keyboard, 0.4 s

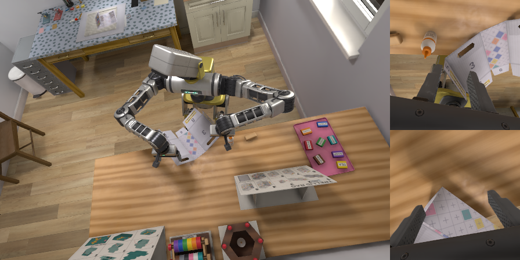R -294 1010 339, -1 100 -8, -100 0 5, 98. L -27 968 436, -13 97 22, -99 -13 1, 40. Base. Camera 1178, -14 89 44, 99 16 0

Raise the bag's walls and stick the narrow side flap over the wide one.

L> d2 f42 w53 i10 q22 j3
